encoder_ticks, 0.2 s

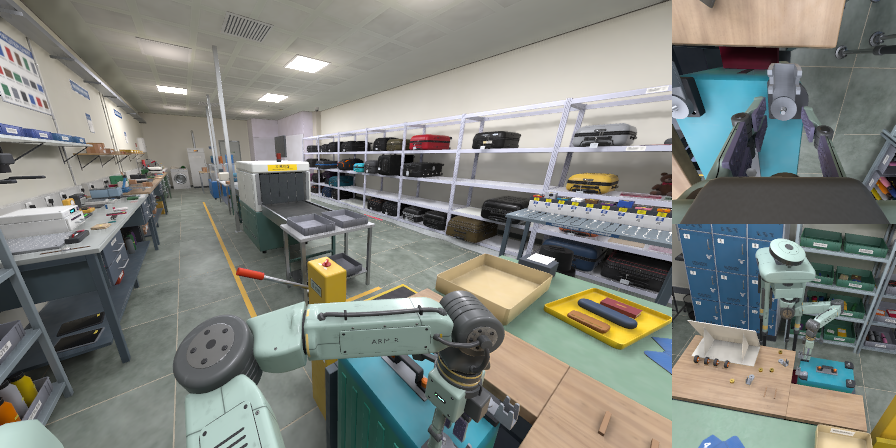R joints -78 102 75 128 -108 -94 56, 580 73 49, 0 1 -100, -95 33 0, 45. Torso joints 618. Base. Head 37 17. Camera 231 57 534, 76 58 -29, 61 -80 0
1165,3203,2904,3505,821,974,2690,45,618,0,0,2048,2472,2239

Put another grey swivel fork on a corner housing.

1185,3244,2862,3475,764,958,2661,54,619,0,0,2048,2472,2239
